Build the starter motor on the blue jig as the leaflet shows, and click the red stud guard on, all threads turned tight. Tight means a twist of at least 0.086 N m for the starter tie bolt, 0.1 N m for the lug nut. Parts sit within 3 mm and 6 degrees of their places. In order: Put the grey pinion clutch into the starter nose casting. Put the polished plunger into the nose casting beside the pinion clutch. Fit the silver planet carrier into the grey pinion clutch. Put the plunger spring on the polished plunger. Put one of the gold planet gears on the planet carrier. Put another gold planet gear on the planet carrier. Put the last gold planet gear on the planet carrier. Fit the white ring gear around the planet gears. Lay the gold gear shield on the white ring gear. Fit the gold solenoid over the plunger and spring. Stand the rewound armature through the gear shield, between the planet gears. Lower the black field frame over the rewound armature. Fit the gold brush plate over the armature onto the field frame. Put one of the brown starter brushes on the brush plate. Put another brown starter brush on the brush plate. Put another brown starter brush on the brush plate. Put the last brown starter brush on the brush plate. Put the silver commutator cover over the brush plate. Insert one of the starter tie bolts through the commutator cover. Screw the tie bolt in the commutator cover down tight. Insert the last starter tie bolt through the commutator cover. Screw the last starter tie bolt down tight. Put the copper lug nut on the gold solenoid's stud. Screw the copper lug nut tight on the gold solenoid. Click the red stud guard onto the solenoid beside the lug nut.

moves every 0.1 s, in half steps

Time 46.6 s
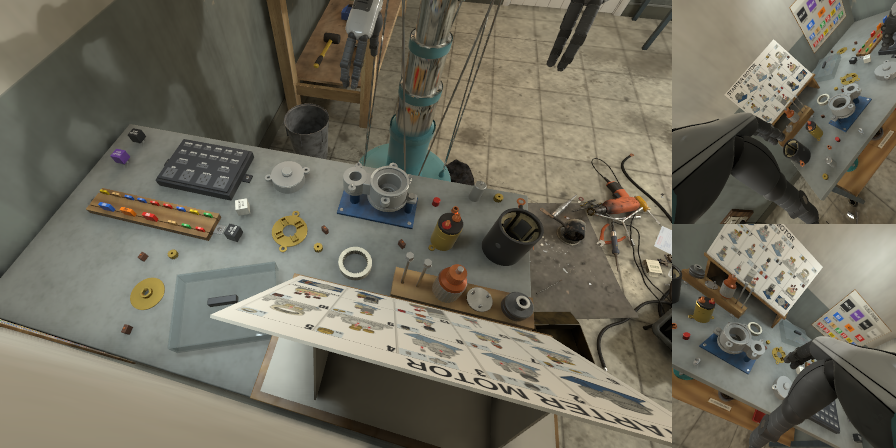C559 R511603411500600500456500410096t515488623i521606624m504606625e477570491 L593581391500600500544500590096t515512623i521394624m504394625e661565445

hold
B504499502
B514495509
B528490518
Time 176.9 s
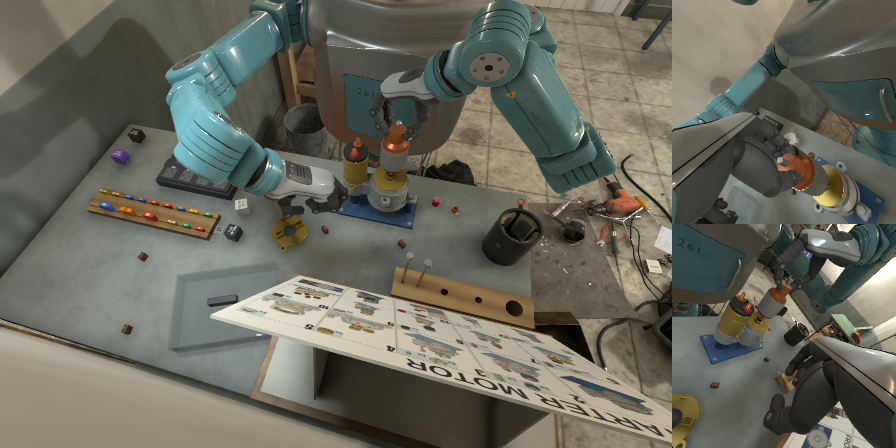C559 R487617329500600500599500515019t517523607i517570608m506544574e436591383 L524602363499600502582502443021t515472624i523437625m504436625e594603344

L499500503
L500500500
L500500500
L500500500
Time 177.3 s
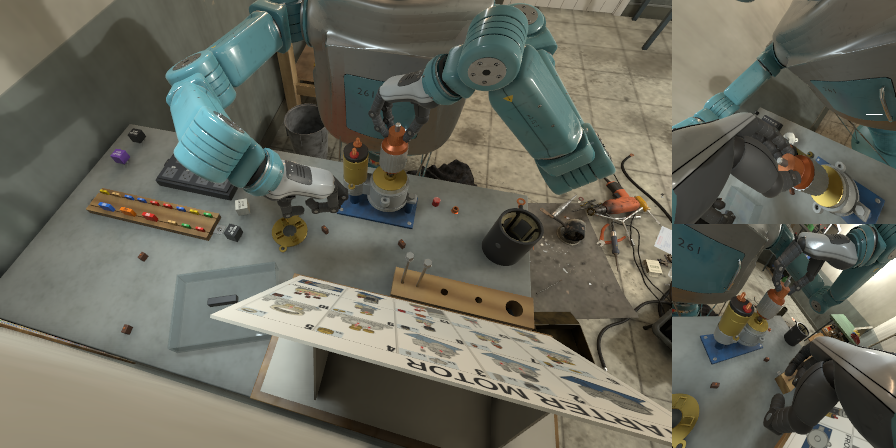C559 R487617329500600500599500515019t517523607i517570608m506544574e436591383 L524604363499600502582502443021t515472624i523437625m504436625e594604344

L501500502
L501502502
L501504502
L500504500
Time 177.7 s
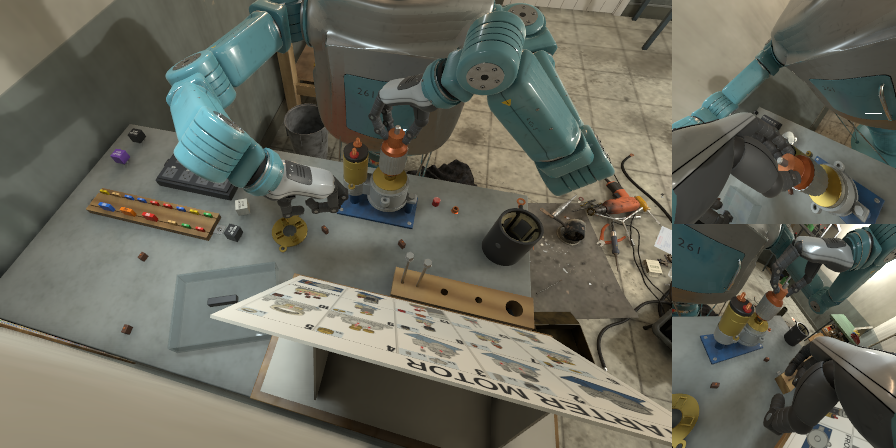C559 R487617329500600500599500515019t517523607i517570608m506544574e436591383 L524605364499600502582502443021t515472624i523437625m504436625e595605345

L500504500
L500506500t502466485m501518491
L500506500
L500504500
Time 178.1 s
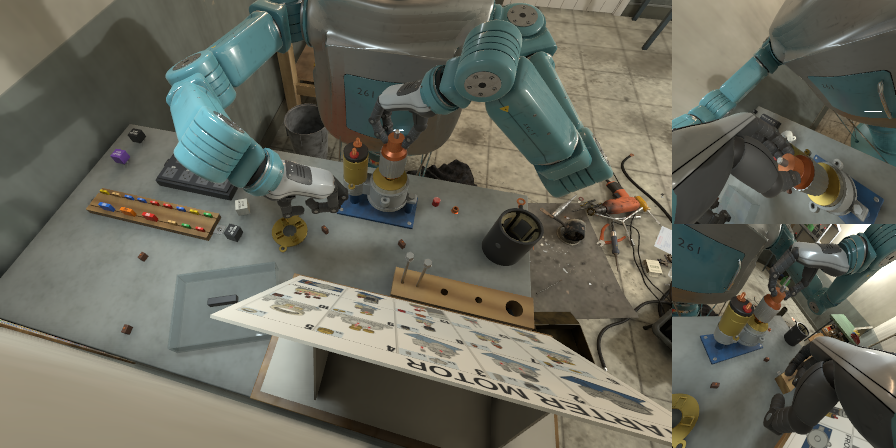C559 R487617329500600500599500515019t517523607i517570608m506544574e436591383 L524608363499600502582502443021t514472624i523437625m506436625e595607345

L501500502
L499498503
hold
L500496500
hold
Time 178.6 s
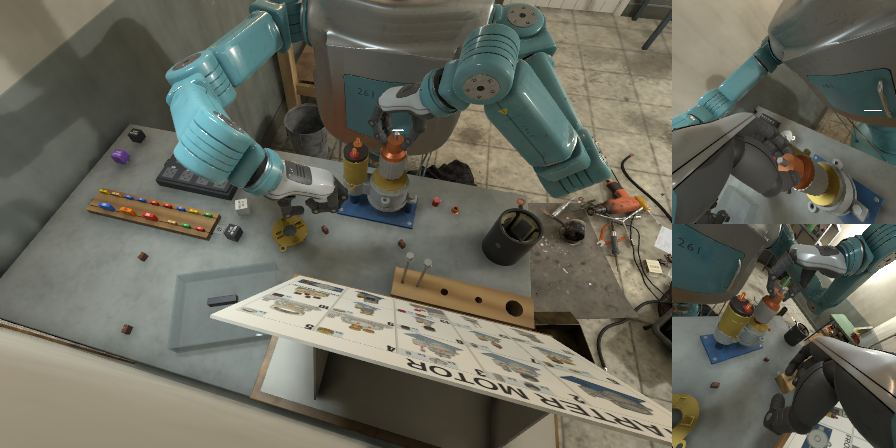C559 R487617329500600500599500515019t517523607i517570608m506544574e436591383 L524608364499600502582502443021t514472624i523437625m506436625e596608345

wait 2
L501500502t501482494i499509497m500510496
Lt500500501i500501500m500501500
Lt500501500i500499500m500499500
L500500500t500501500i500498500m500498500
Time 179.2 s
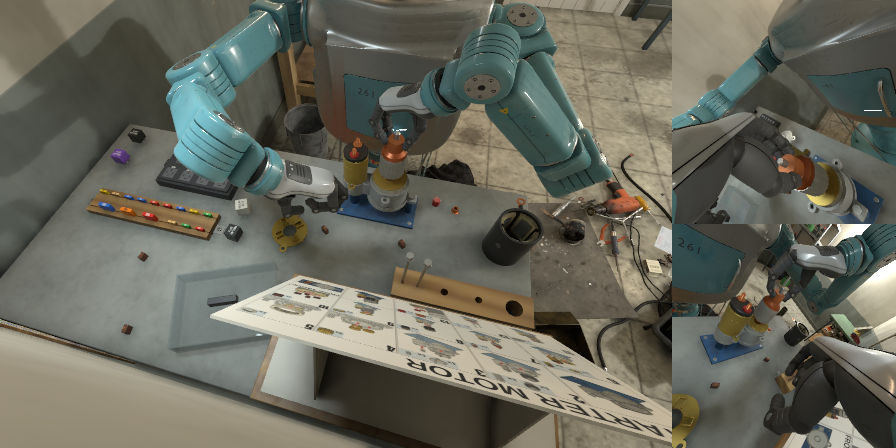C559 R487617329500600500599500515019t517523607i517570608m506544574e436591383 L524608364499600502582502443025t514475624i524436625m506434626e596608345

Lt500500499i500497500m500498500
Lt500502500i500497500m500498500
Lt501505500i500493500m500493500
Lt501504500m500494499
Lt501502500m500496500
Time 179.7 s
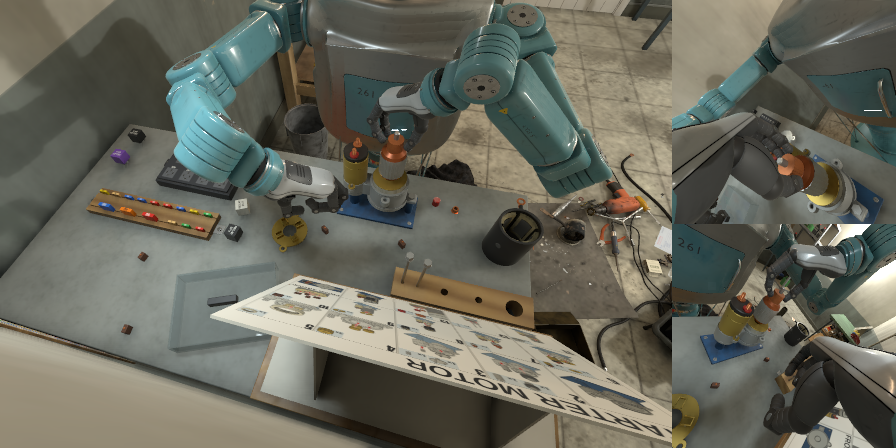C559 R487617329500600500599500515019t517523607i517570608m506544574e436591383 L524609364499600502582502443033t514478624i524430625m506429626e596608345

hold
L500492500
L500480500
L505460497500504500500t500505500i500494500m500495499
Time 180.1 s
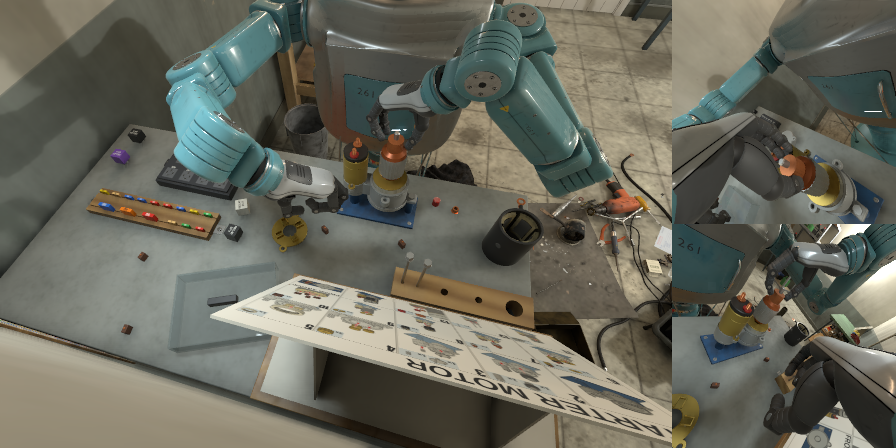C559 R487617329500600500599500515019t517523607i517570608m506544574e436591383 L524607364499600502582502443037t515479624i524428625m506427626e595606345

L516438492500508500500t500511500i500489500m500489499e495452494
L544436480499514498500t500516500i500485500m500485500e526442498
L579456462499518498500t500518500i500483500m500483500e567448509
L605484451500522500500t500518500i500485500m500483500e593466520
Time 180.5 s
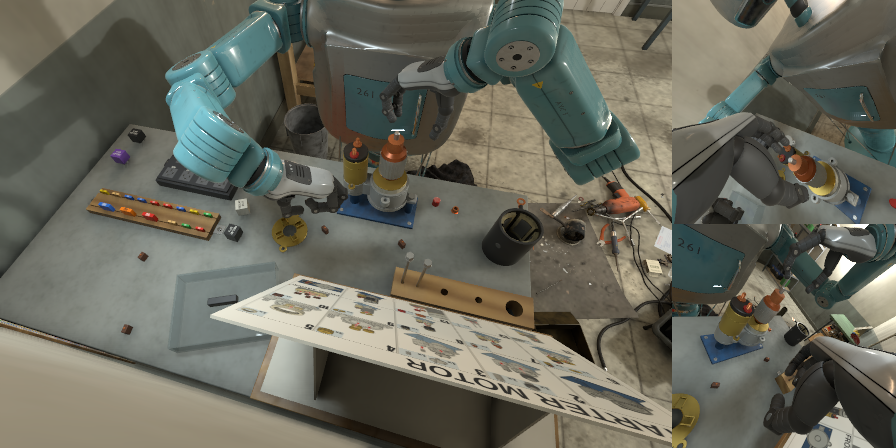C559 R487617329501600500599500515019t517523607i517570608m506544574e436591383 L530596361500600502578501437062t515492624i524415626m506414625e600596345

L612508448498522501500t501517499i500487500m500482500e597480527
L611526448497522499500t501512499i500491500e591490533
L607536450499522498500i500492499e583492536
L605546451499524498500e573494537
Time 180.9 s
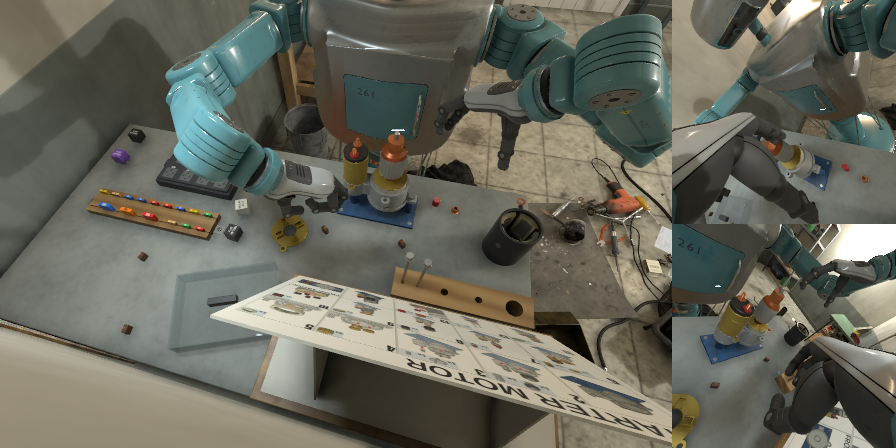C559 R487617329500600500599500515019t517523607i517570608m506544574e436591383 L556600349499600501565501424096t515511623i524397625m506394625e620594352

L602554453499524498500e564500537
L597564453499524498500e557496538
L593572457497522499500e545502531
L580576464497522499500e532510524
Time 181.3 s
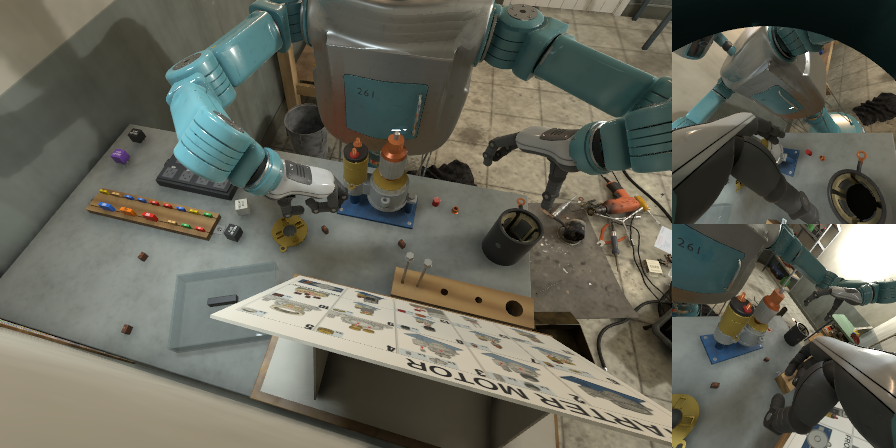C559 R487617329500600500599500515019t517523607i517570608m506544574e436591383 L576613339500600501552501415096t516512623i524394624m506394625e632594359

L562578471497520499500e522514518
L539568480499516498500e515510512
L520554490499512498500e508502507
L507534496e504498504
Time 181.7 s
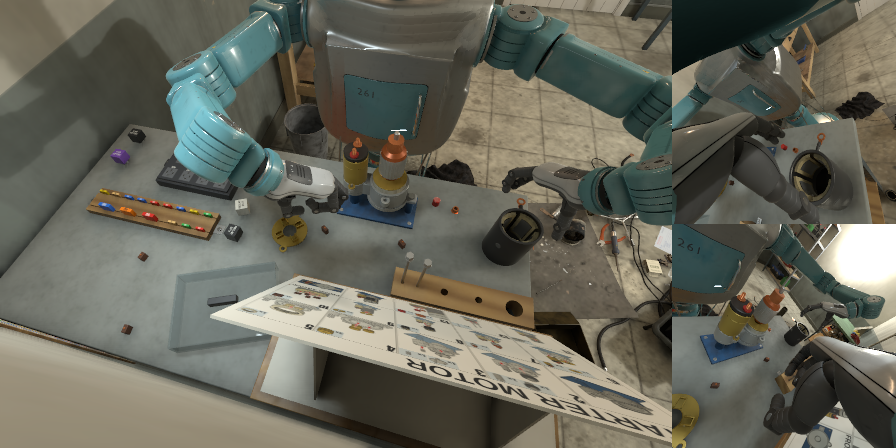C559 R487617329500600500599500515019t517523607i517570608m506544574e436591383 L586627335500600501541501409096t516512623i524394624m506394625e636596362

L502514499
L500504500
hold
hold
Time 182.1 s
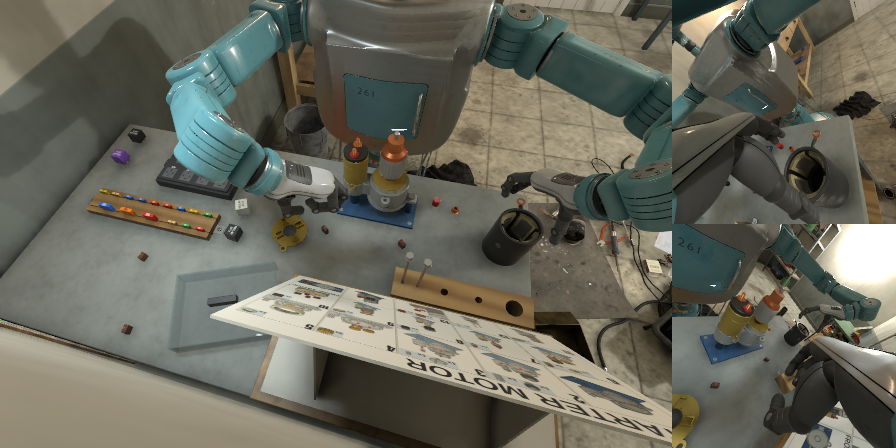C559 R487617329500600500599500515019t517523607i517570608m506544574e436591383 L586629335500600500541500409096t516512623i524394624m506394625e636596362

hold
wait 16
L500508500
L500520500498502501500
L500532500
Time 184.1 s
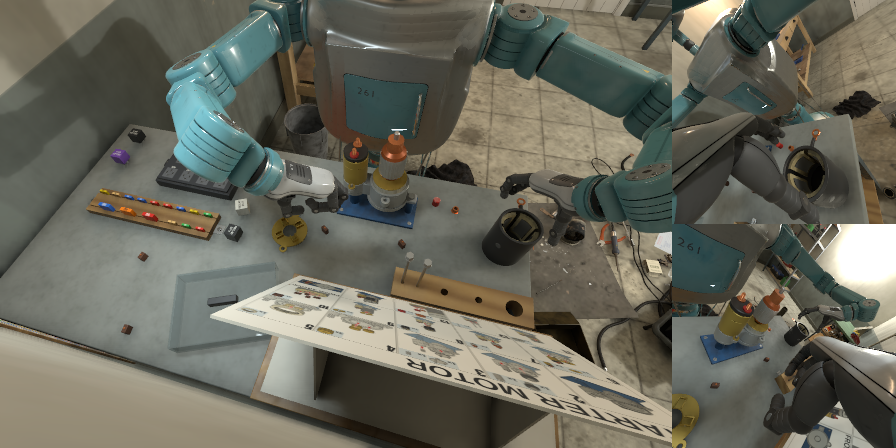C559 R487617329500600500599500515019t517523607i517570608m506544574e436591383 L586631335500600500540500408096t516512623i524394624m506394625e636596362

L500538500t499499501i500502501m500502500
L500542500
L500540500
L500532500t500499501
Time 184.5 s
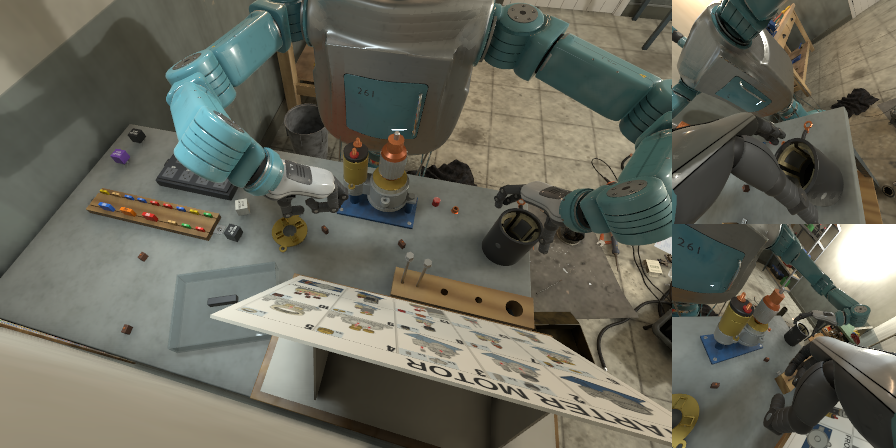C559 R487617329500600500599500515019t517523607i517570608m506544574e436591383 L586639334500600500540500408096t515511623i524396625m506396625e637599363

L501522502
hold
hold
hold
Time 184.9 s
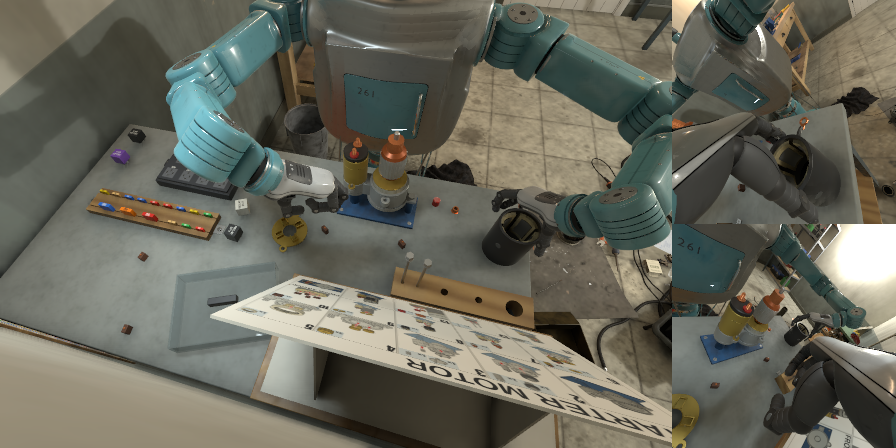C559 R487617329500600500599500515019t517523607i517570608m506544574e436591383 L586642335500600500540500408096t515511624i524396625m506396625e637600363

Lt500495501i500502501m500502500
Lt500492501i500505501m500505500
Li500504500
Lt500495500i500504500m500505500
Lt500496500i500503500m500505500
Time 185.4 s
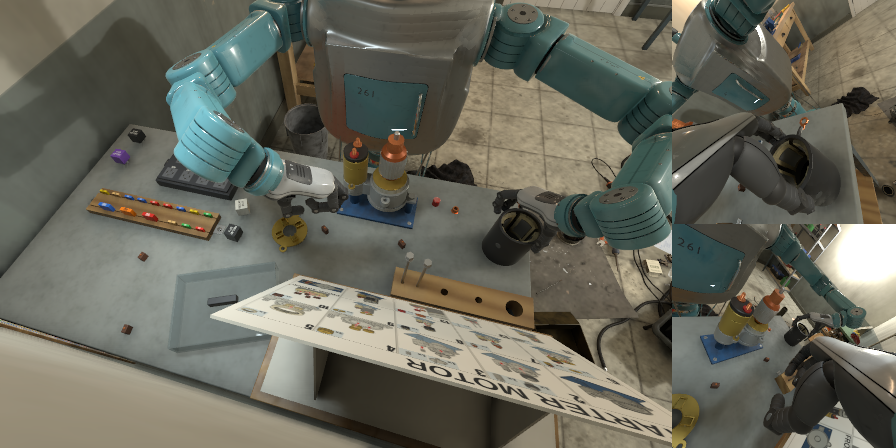C559 R487617329500600500599500515019t517523607i517570608m506544574e436591383 L586642335500600499540500408086t515502625i524402626m506401625e637600363

Lt500496500i500504500m500505500
Lt500501500i500504500m500505500
Lt500501500i500503500m500505500
L500500500t500499500i500499500m501500500
Lt500482501i499506501m500507500
Lt501464498i499516501m500516499
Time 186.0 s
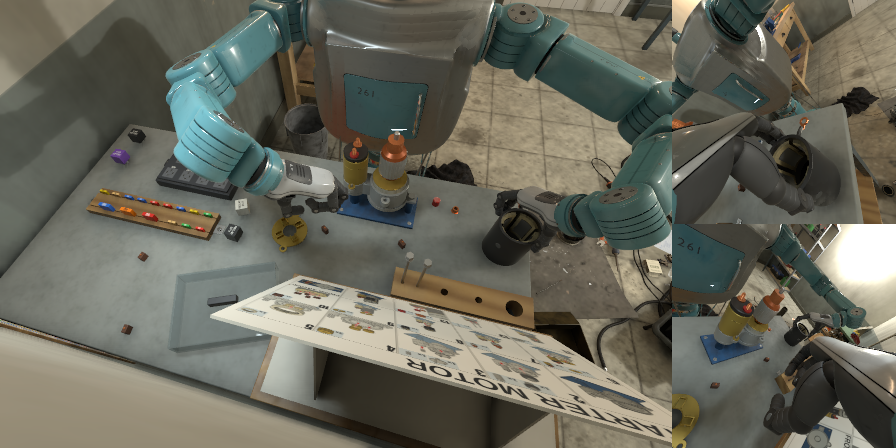C559 R487617329500600500599500515019t517523607i517570608m506544574e436591383 L586642335500600499540499408079t515500625i524406626m506406625e637600363

Lt503453493i498523500m500524497
hold
Lt503454492i499523499m500524496
L500496500
L498482501500496500500
L498462501501490502500
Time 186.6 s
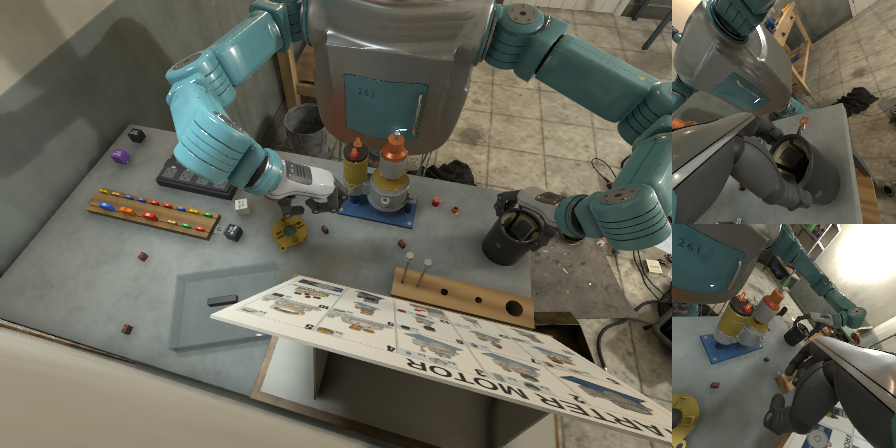C559 R487617329500600500599500515019t517523607i517570608m506544574e436591383 L586641334500600500541500409075t516497625i524407626m506407626e637600363

L491426505501478502500
L481396512500464500500e511462508
L464368518500452500500e508454507
L450364525500446500500e506454508
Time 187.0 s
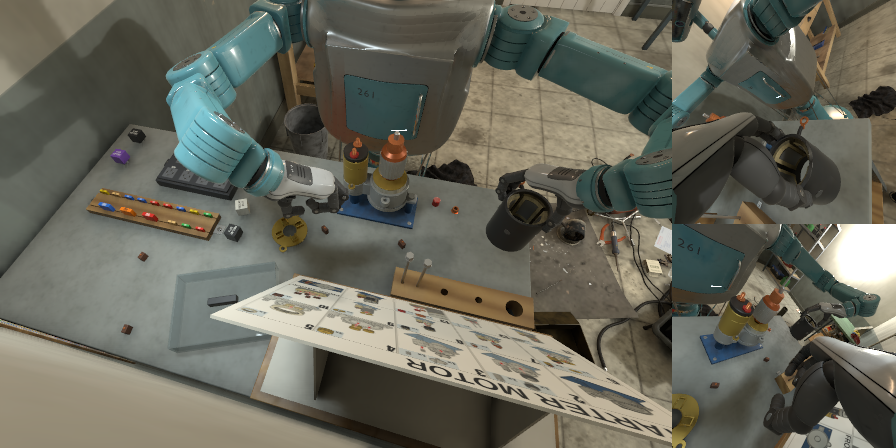C559 R487617329500600500599500515019t517523607i517570608m506544574e436591383 L582624336500600500561500421075t516497625i525407626m506407626e639594365

L437370530500446500500
L429382536501444502500
L421388538501444502500
L415394541501444502500
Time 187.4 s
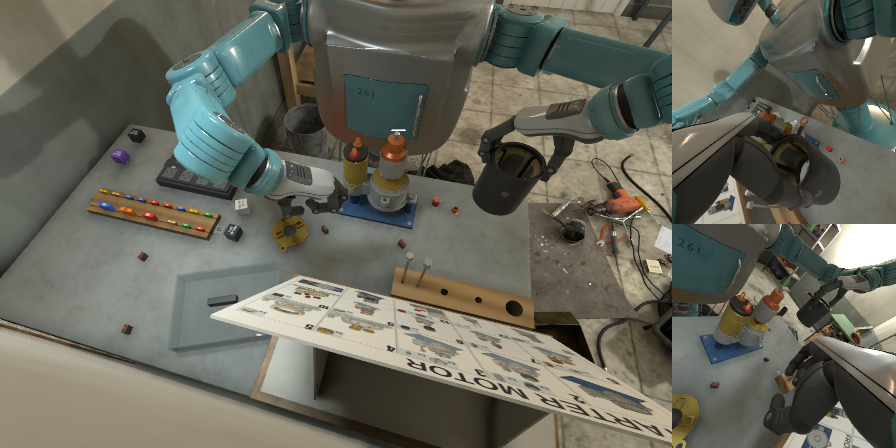C559 R487617329500600500599500515019t517523607i517570608m506544574e436591383 L568600343500600499587499450075t516497625i525407626m506407626e637585364

L410400543501444502500e470442486
L405406543501444502500e466434490
L400414546501444502500e456430489
L396422548501444502500e448426490
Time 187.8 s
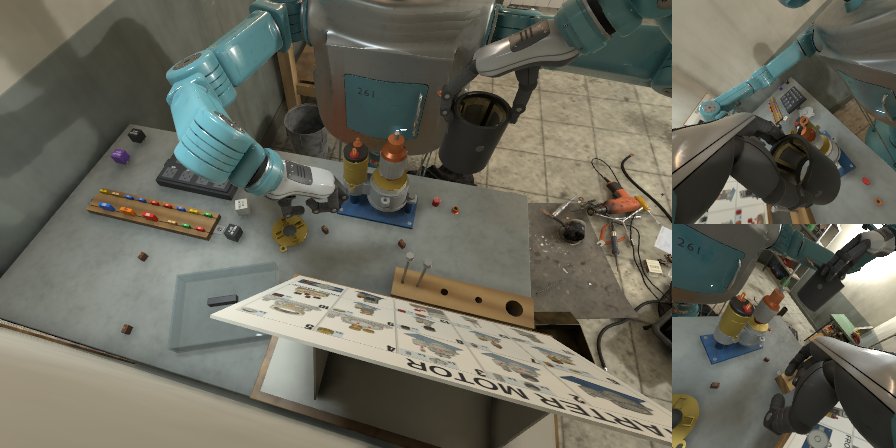C559 R487617329500600500599500515019t517523607i517570608m506544574e436591383 L549582352501600499599499488075t516497625i525407626m506407626e630573362

L389434552501444502500e435416495
R499498503500500500500 L390456553501444502500e431418501
L412508542501452502500e452448502
R500500500 L442556523501462502500e475480499
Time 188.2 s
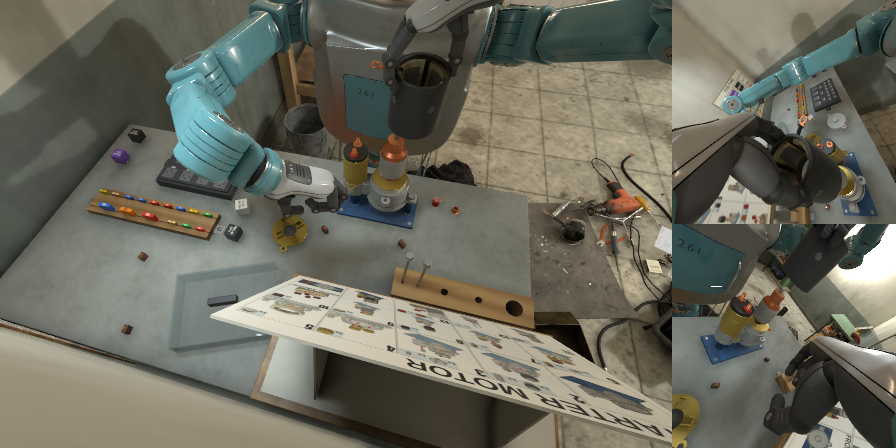C559 R487617329500600500599500515019t517523607i517570608m506544574e436591383 L528575363501600500597500525075t516497625i525407626m506407626e617557361

L475574508500478500500e499506494
L494564501499490503500e510518493
L499546498e512520494
L501528497e512514496
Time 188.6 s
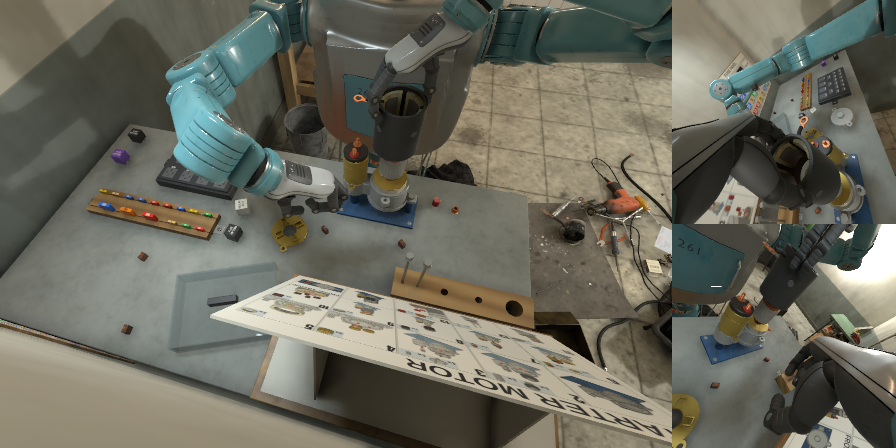C559 R487617329500600500599500515019t517523607i517570608m506544574e436591383 L524589364500600500594500535075t516497625i525407626m506407626e617560360

L500510500
L500496500500500500500
L501492502
hold
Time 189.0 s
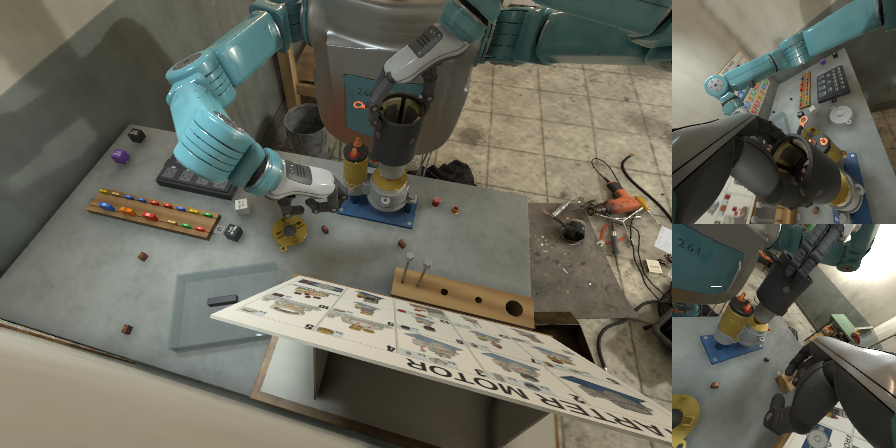C559 R487617329500600500599500515019t517523607i517570608m506544574e436591383 L524593364500600500594500535075t516497625i525407626m506407626e618561360

hold
L500492500499500498500
L499494498498500496500
L498496496497500495500
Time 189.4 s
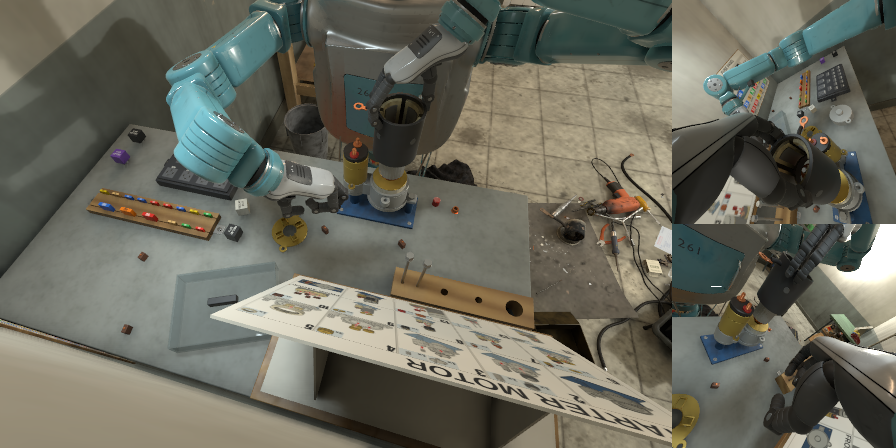C559 R487617329500600500599500515019t517523607i517570608m506544574e436591383 L525593363501600499594499535075t516497625i525407626m506407626e617560359

L499498498
L498498501
L501498502
L501496502
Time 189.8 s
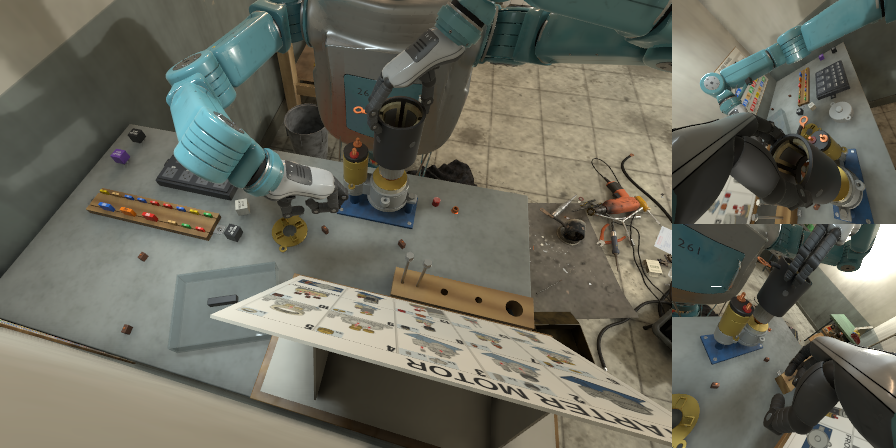C559 R487617329500600500599500515019t517523607i517570608m506544574e436591383 L524594363503600499594498535075t516497625i525407626m506407626e616560359

L500496500
L498498501
L499500503
L501500502
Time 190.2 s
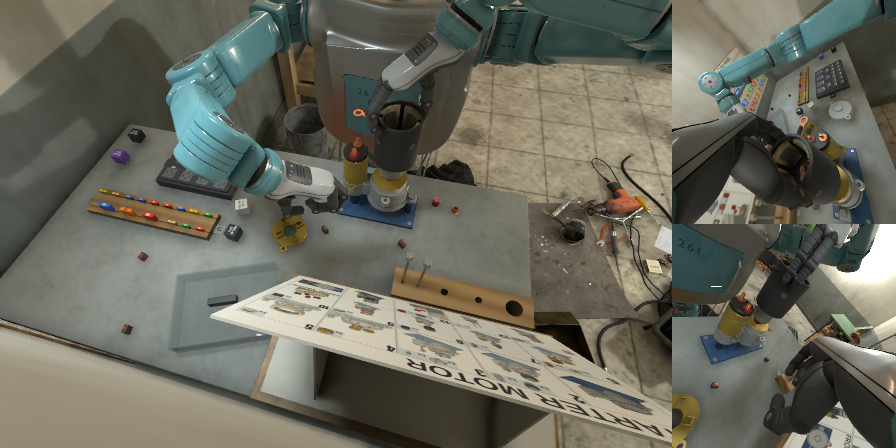C559 R487617329500600500599500515019t517523607i517570608m506544574e436591383 L524596363503600498594498535075t516497625i525407626m506407626e616561359

L501498502
L500498500
Lt501455492i497524499
L500494500
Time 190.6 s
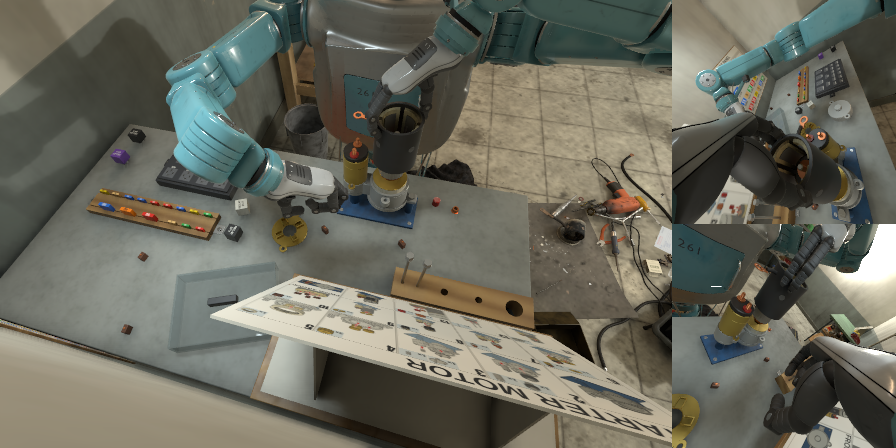C559 R487617329500600500599500515019t517523607i517570608m506544574e436591383 L524597363503600499594498535075t516497625i524407626m506407626e617562358

hold
hold
hold
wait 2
L500490504
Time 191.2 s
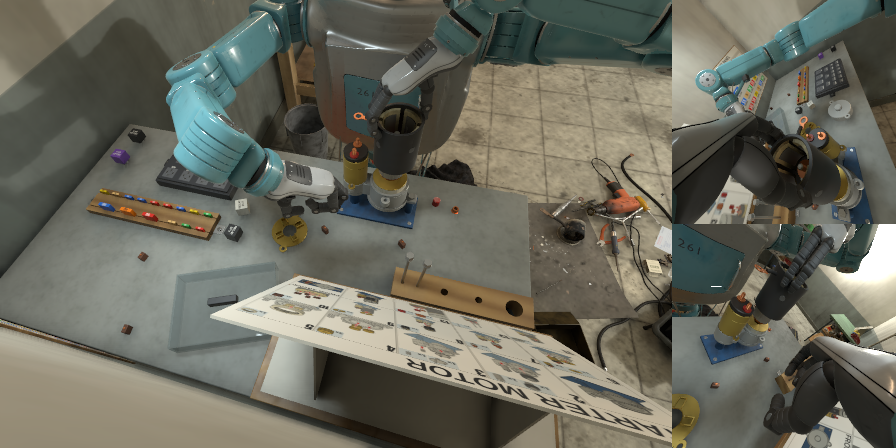C559 R487617329500600500599500515019t517523607i517570608m506544574e436591383 L524597363503600499594498535075t516497625i524407626m506407626e617562358

hold
hold
hold
hold
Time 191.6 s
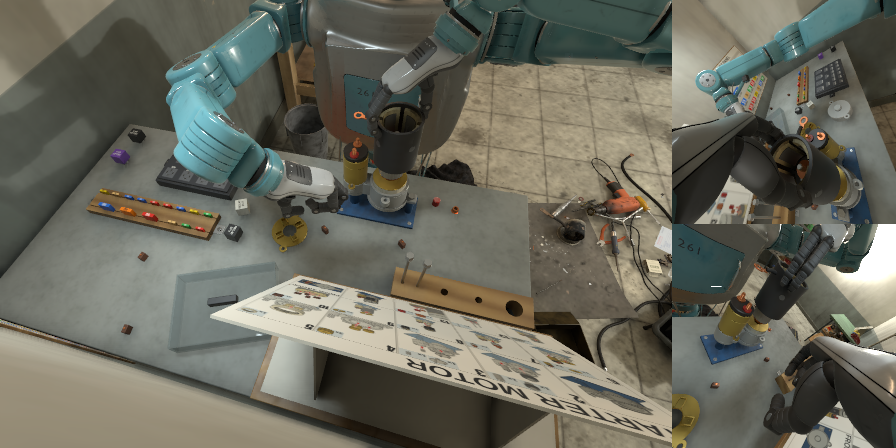C559 R487617329500600500599500515019t517523607i517570608m506544574e436591383 L524597363503600499594498535075t516497625i524407626m506407626e617562359

L500500500
L500510500
L501524502
L499532503
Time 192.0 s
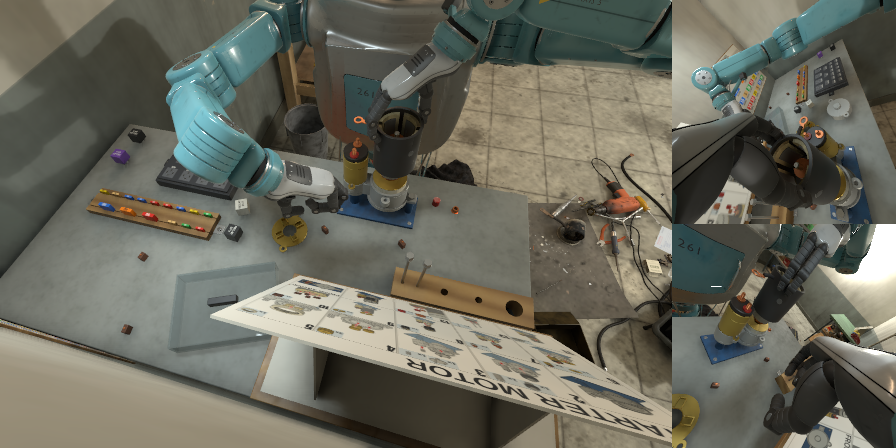C559 R487617329500600500599500515019t517523607i517570608m506544574e436591383 L524600363503600498594498535075t516497625i524407626m506407626e617563358

L499536503
L500532500e504512496
L500524500e501508497
L500514500e501506497
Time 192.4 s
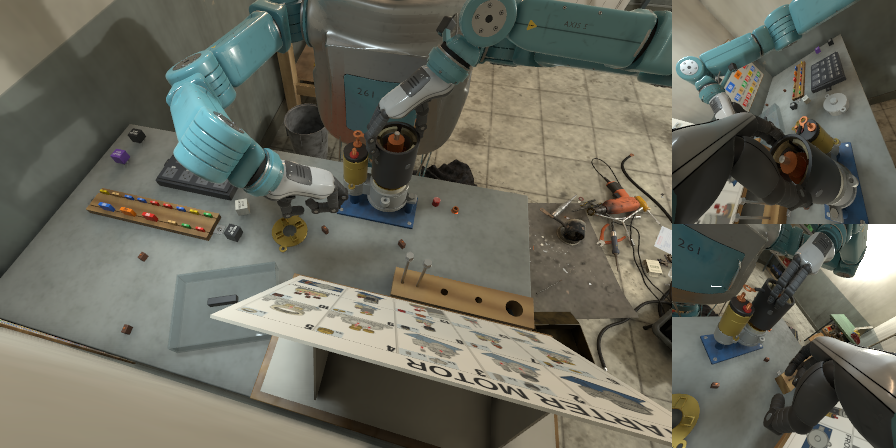C559 R487617329500600500599500515019t517523607i517570608m506544574e436591383 L524609363503600499594498535075t516497625i524407626m506407626e617566357

L499502503e501504497
Le501496502
hold
hold
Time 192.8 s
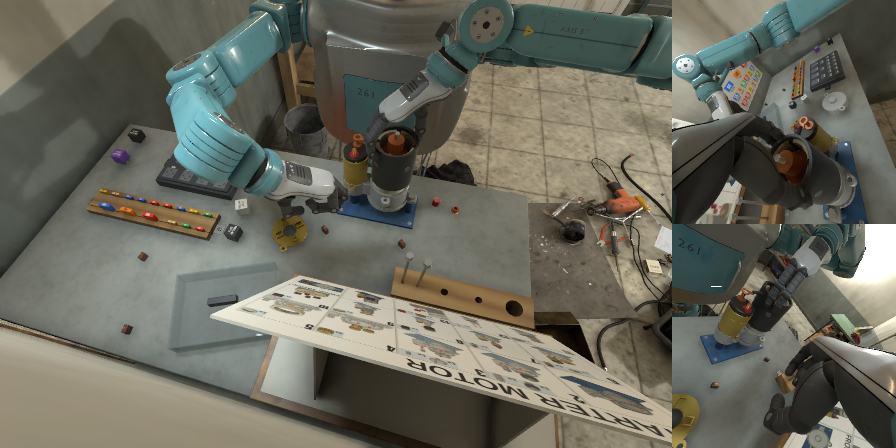C559 R487617329500600500599500515019t517523607i517570608m506544574e436591383 L524610363503600499594498535075t516497625i524407626m506407626e617567356

hold
L500492500
L500494500501500502500
L500496500t500456492
